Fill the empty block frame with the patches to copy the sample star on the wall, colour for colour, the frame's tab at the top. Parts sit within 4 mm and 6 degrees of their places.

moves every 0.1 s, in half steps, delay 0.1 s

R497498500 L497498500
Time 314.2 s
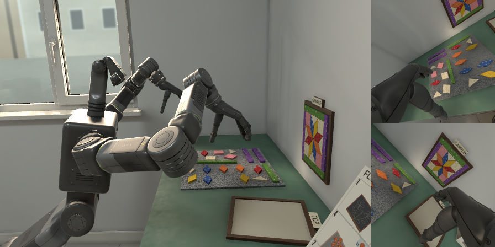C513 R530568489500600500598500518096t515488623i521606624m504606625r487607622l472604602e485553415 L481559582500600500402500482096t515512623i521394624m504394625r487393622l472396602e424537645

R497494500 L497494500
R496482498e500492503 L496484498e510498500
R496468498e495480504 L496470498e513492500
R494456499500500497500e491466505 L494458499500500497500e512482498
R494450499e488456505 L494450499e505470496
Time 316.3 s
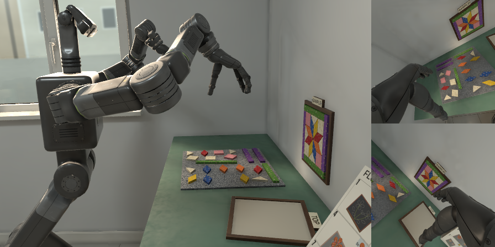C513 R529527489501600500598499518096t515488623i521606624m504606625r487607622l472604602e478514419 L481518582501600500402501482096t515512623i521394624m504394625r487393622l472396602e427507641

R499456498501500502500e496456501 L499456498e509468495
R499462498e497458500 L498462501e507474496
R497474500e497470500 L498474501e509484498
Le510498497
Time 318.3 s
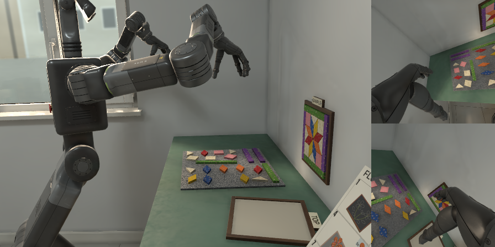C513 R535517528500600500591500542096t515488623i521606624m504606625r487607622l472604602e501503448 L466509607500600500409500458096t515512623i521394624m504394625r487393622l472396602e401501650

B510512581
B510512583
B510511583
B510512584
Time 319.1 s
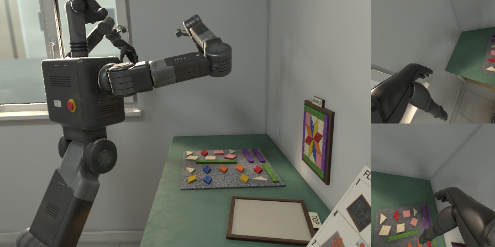C513 R516517607500600500560500580096t515488623i521606624m504606625r487607622l472604602e525503523 L417509642500600500440500420096t515512623i521394624m504394625r487393622l472396602e337501648

B507508561
B506507553
B506506544
B505505535
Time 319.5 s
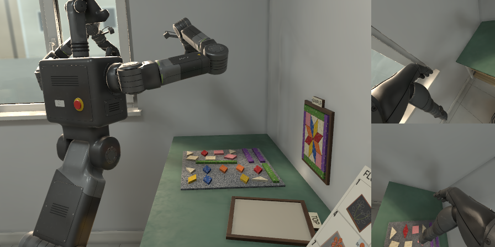C513 R502517628500600500547500588096t515488623i521606624m504606625r487607622l472604602e525503543 L399509648500600500454500411096t515512623i521394624m504394625r487393622l472396602e322501642

B503504526
B502502515
hold
R502498496500500500500
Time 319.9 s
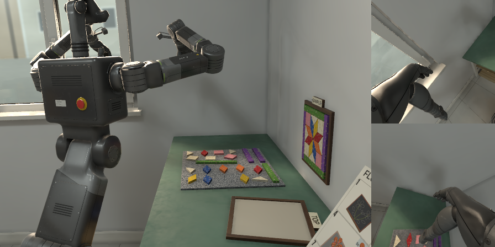C513 R494517638500600500539500592096t515488623i521606624m504606625r487607622l472604602e523503555 L389509650501600500461500408096t515512623i521394624m504394625r487393622l472396602e313501638

hold
R500498497
hold
hold
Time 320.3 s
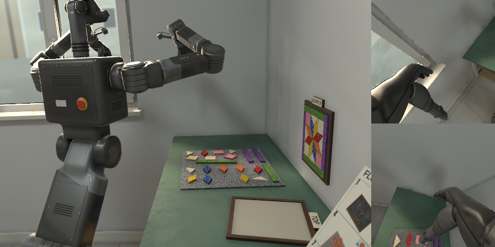C513 R494517638500600500539500592096t515488623i521606624m504606625r487607622l472604602e523503555 L390509649500600500461500408096t515512623i521394624m504394625r487393622l472396602e313501638

hold
hold
hold
Rm500497500
Ri498500500m500480498r500487501l500497502
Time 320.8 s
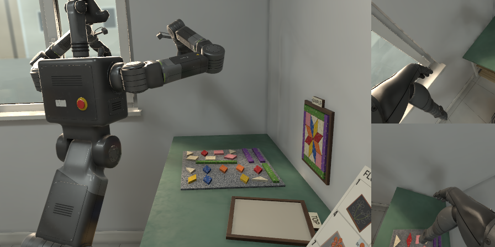C513 R494517638500600500539500592096t515488623i521606624m504606625r487607622l472604602e523503555 L390509649500600500461500408096t515512623i521394624m504394625r487393622l472396602e313501638

Ri496500500m501453483r500460494l502476507
Ri495500500m502444459r502439468l506444494
Rm502460454r503449451l507439465
Ri498500500m501484467r502475453l504462454
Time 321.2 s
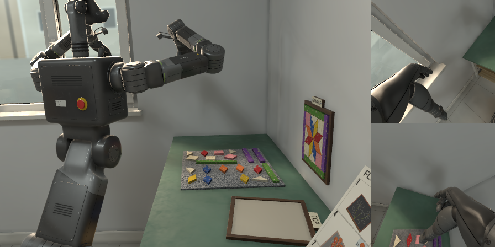C513 R494517638500600500539500592073t515488623i516605624m505546588r489545593l477549596e523503555 L390509649500600500461500408096t515512623i521394624m504394625r487393622l472396602e313501638

Rm501497486r501495474l501490464
Rl500500488
Rl501500498
R497500497r500500499l501500498
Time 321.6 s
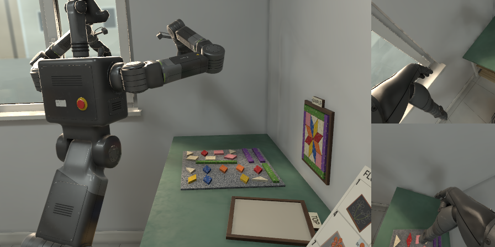C513 R494517638500600500539500592072t515488623i516605624m506543575r490540567l478538562e523503555 L390509649500600500461500408096t515512623i521394624m504394625r487393622l472396602e313501638

R492502499501500504500l500501497
R483508501502498512500
R471514503501498520500
R461520503503498529500l501500500
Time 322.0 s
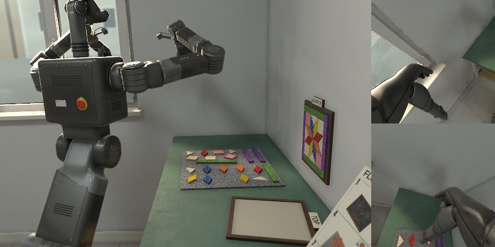C513 R492518638495600500539502592072t515488623i516605624m506543575r490540566l478539560e523504555 L390509649500600500461500408096t515512623i521394624m504394625r487393622l472396602e313501638

R450524505502498537500
R440526503501498546500
R429526501500498554500
R422522497500500562500
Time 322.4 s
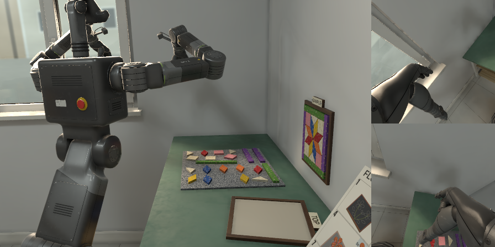C513 R479524640465594501535512593072t515488623i516605624m506543575r490540566l479539560e524512556 L390509649500600500461500408096t515512623i521394624m504394625r487393622l472396602e313501638

R415514494497502572500
R414504490493506580500
R417492488489508587500
R425478484482512595500
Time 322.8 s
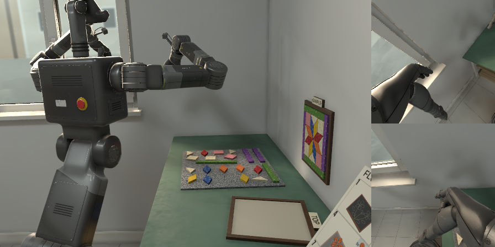C513 R463525639428570500528529591072t515488623i515605624m506543575r490540566l479539560e525520555 L390509649500600500461500408096t515512623i521394624m504394625r487393622l472396602e313501638

R436464482477514601500
R453452484471518609500
R476444486463520613500
R502438490456520619500
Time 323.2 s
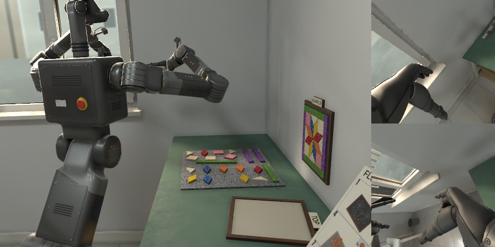C513 R450516636400509502507557582072t515488623i515606624m506543575r490540566l479539560e525533550 L390509649500600500461500408096t515512623i521394624m504394625r487393622l472396602e313501638

R532440497451520623500
R561448505445522625500
R589464510440520629500
R611484512437518632500
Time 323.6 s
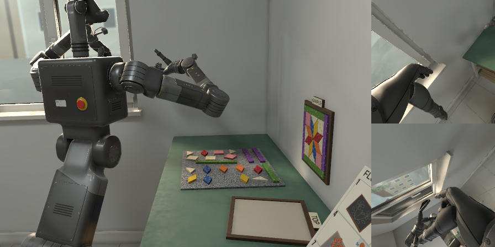C513 R459502637426438526463570561072t515488623i515606624m506543575r490540566l479539560e523546542 L390509649500600500461500408096t515512623i521394624m504394625r487393622l472396602e313501638

R631512514434518634500
R639542512433518633500
R643576507433518635500
R640604497434518634500
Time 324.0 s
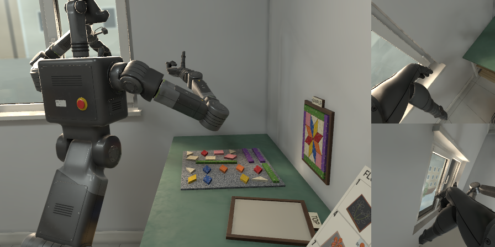C513 R487505642499424565418538542072t515488623i515606624m506543575r490540566l479539560e521557529 L390509649500600500461500408096t515512623i521394624m504394625r487393622l472396602e313501638

R628630486436518633500
R614650471437520632500
R593666455439524628500
R571672439439528628500e478514425
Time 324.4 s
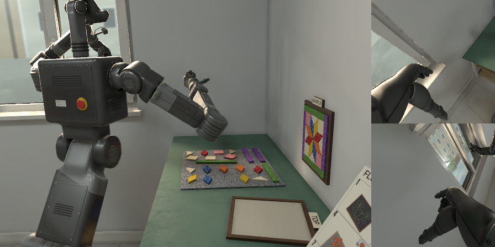C513 R513534639553484583416479549072t515488623i515606624m506543575r490540566l479539560e517563514 L390509649500600500461500408096t515512623i521394624m504394625r487393622l472396602e313501638

R548664429441532623500e481506433
R526634427446534611500e488496448
R510598430452536593500e496488464
R499568436460536577500e504484476
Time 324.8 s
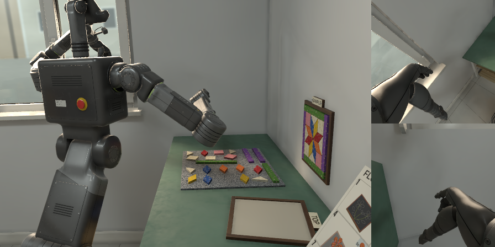C513 R522566625551557564459451577072t515488623i515606624m506543575r490540566l479539560e514563501 L390508649500600500461500408096t515512623i521394624m504394625r487393622l472396602e313501638

R492548440464536566500e507484484
R489534442466534556500e511482491
R487526443468534549500e511482494
R486522445470532543500e509484495
